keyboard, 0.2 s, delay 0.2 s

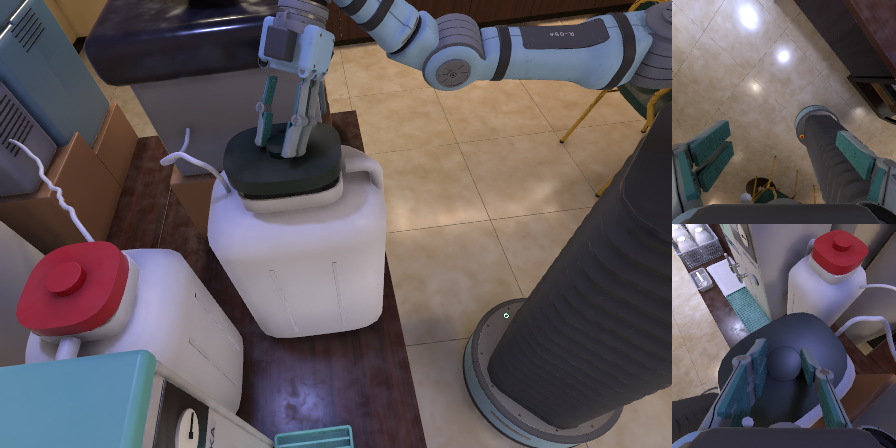R -108 359 422, -30 79 -53, -87 1 49, 42. L 600 409 -224, 0 100 0, -77 0 63, 120. Camera 1680, -6 80 60, 100 8 0

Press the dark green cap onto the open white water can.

R> a1 f4 x9
